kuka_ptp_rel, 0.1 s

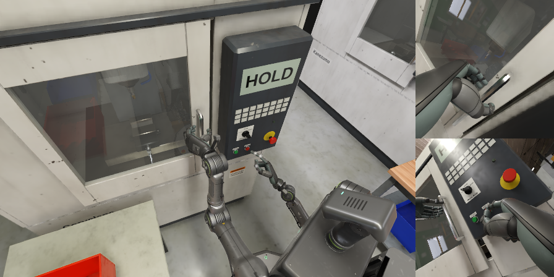R joints -15 -3 139 -143 18 -153, 504 -211 1023, 80 60 0, 50 -66 57, 0, tips 39 93 113, 30 139 140, 6 48 76, -12 45 70, -26 45 65. L joints 61 -11 115 -5 -96 82, 716 -48 1279, 51 -80 -30, -84 -54 0, 53, tips 18 -20 148, 25 -90 149, 5 -91 149, -15 -91 145, -33 -94 130. Torso joints 691. Camera 183 437 2023, 47 -47 -74, -70 -71 0

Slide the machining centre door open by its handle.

R: PTP_REL {A1 -0.63, A2 0.30, A3 0.47, A4 1.37, A5 0.37, A6 -0.71}
R: SET_index({index_x 1.8, index_y -3.7, index_z 1.7})
L: PTP_REL {A1 0.01, A2 -0.68, A3 -1.00, A4 -0.79, A5 1.15, A6 0.03}
L: GRIP(40.0)
L: SET_thumb({thumb_x 0.0, thumb_y -2.8, thumb_z 0.0})
L: SET_index({index_x 0.0, index_y 2.5, index_z 0.0})
L: SET_middle({middle_x 0.0, middle_y 2.2, middle_z 0.0})
L: SET_ring({ring_x 0.0, ring_y 2.5, ring_z 0.0})
L: SET_little({little_x 0.0, little_y 2.6, little_z 0.0})
